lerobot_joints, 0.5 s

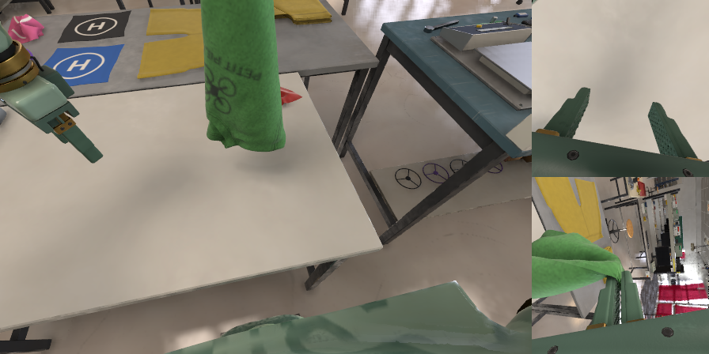R joints 127 18 -60 102 105 -138 29, 514 -70 601, 94 1 -35, 35 0 94, 4. L joints 119 50 -103 108 136 -106 45, 476 238 225, 0 -1 -100, 71 71 0, 70. Torso joints 289. Base. Head -12 56. Camera 155 -15 512, 55 -12 -83, -21 -98 0
{"right_j1.pos": 126.9, "right_j2.pos": 18.4, "right_j3.pos": -59.7, "right_j4.pos": 101.7, "right_j5.pos": 104.9, "right_j6.pos": -138.5, "right_j7.pos": 28.7, "right_grip.pos": 4, "left_j1.pos": 119.1, "left_j2.pos": 50.0, "left_j3.pos": -103.5, "left_j4.pos": 107.6, "left_j5.pos": 136.2, "left_j6.pos": -106.0, "left_j7.pos": 44.6, "left_grip.pos": 64, "t1.pos": 289.3, "forward.pos": 0.0, "left.pos": 0.0, "turn_left.pos": 0.0, "pan.pos": -12.0, "tilt.pos": 55.9}

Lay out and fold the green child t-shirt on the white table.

{"right_j1.pos": 127.1, "right_j2.pos": 16.9, "right_j3.pos": -58.5, "right_j4.pos": 99.6, "right_j5.pos": 101.1, "right_j6.pos": -137.7, "right_j7.pos": 26.0, "right_grip.pos": 5, "left_j1.pos": 119.1, "left_j2.pos": 50.0, "left_j3.pos": -103.5, "left_j4.pos": 107.6, "left_j5.pos": 136.2, "left_j6.pos": -106.0, "left_j7.pos": 44.6, "left_grip.pos": 64, "t1.pos": 289.3, "forward.pos": 0.0, "left.pos": -0.1, "turn_left.pos": 0.0, "pan.pos": -12.0, "tilt.pos": 55.9}
